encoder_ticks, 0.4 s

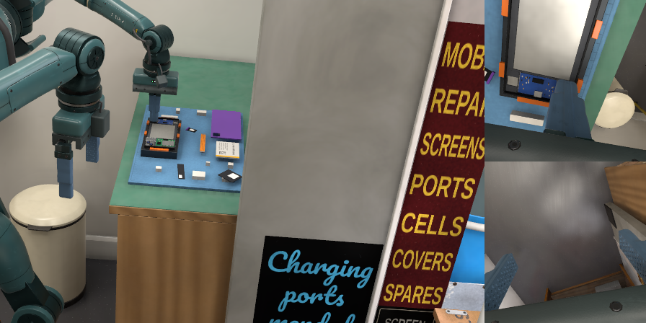R joints 110 55 -90 121 -71 98 -112, 362 -206 262, 0 0 -100, 0 100 0, 110. L joints 86 95 -105 114 -97 72 -60, 315 463 49, 0 0 -100, -98 -18 0, 0. Torso joints 430. Base. Camera 729 -1193 880, -9 87 -48, 98 16 10
3302,2676,1024,3429,1236,3163,768,110,3026,3134,852,3341,940,2871,1361,0,430,0,0,2048

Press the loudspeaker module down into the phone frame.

3302,2676,1024,3429,1236,3162,768,110,3024,3131,853,3324,945,2869,1341,0,430,0,0,2048
